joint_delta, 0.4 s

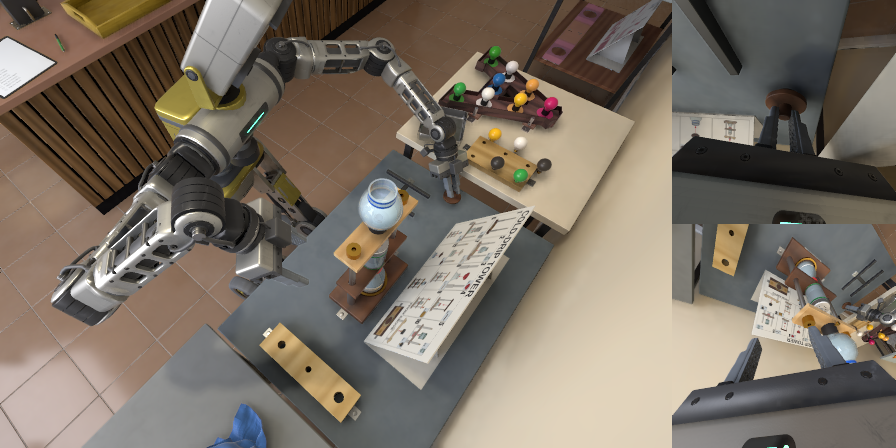R joints 135 69 -91 102 113 -96 9, 409 -297 1168, 43 26 -86, -52 86 0, 66. L joints 73 47 -94 71 93 -36 -14, 610 262 756, 48 -32 -82, 56 83 0, 15. Torso joints 333. Base. Camera 586 -487 1729, -23 43 -87, 90 44 -2

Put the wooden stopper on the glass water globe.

R498506500503497499496500 L502502501501501497500485
